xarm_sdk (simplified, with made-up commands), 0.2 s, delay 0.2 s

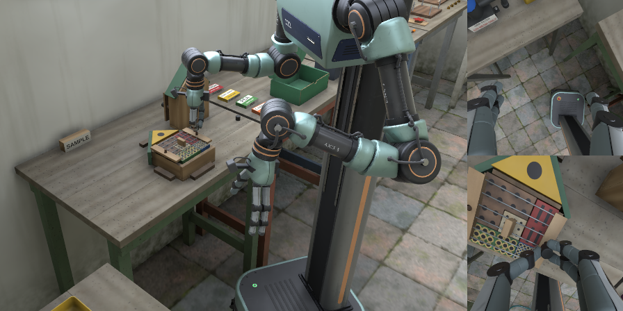R 342 -266 965, 0 0 -100, -49 -87 1, 7, tips 0 -13 144, 12 11 146, -12 11 146. L 386 312 1079, 25 0 -97, 0 -100 0, 126, tips 0 75 145, 12 -74 147, -12 -74 147. Base. Camera 716 1097 1801, -29 -77 -56, -94 34 3
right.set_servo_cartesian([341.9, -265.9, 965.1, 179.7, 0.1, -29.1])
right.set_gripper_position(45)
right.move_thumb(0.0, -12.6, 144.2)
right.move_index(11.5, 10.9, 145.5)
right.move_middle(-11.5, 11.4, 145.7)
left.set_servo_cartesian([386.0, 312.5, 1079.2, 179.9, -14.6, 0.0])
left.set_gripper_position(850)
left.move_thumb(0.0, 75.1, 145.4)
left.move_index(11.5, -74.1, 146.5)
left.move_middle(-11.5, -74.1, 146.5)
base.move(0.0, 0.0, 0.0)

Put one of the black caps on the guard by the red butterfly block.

right.set_servo_cartesian([341.8, -267.3, 960.4, 178.2, 0.2, -28.8])
right.set_gripper_position(0)
right.move_thumb(0.0, 3.6, 136.2)
right.move_index(11.5, -2.0, 139.6)
right.move_middle(-11.5, -3.5, 138.8)
left.set_servo_cartesian([386.0, 312.6, 1079.1, 180.0, -14.6, 0.0])
